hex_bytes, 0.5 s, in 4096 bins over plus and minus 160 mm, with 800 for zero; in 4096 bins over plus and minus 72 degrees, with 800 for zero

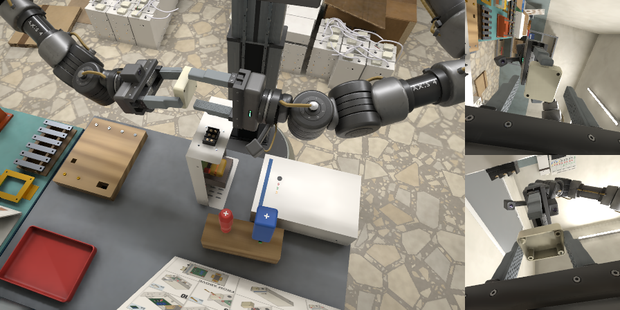R -94 432 401, 93 -25 -28, 29 0 96, 63. L -62 428 391, -96 1 29, -1 -100 0, 72. Base. Camera 794, 0 86 51, 100 0 0

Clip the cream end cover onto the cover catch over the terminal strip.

8008008008008008008447FF8018C480080080057D800800800
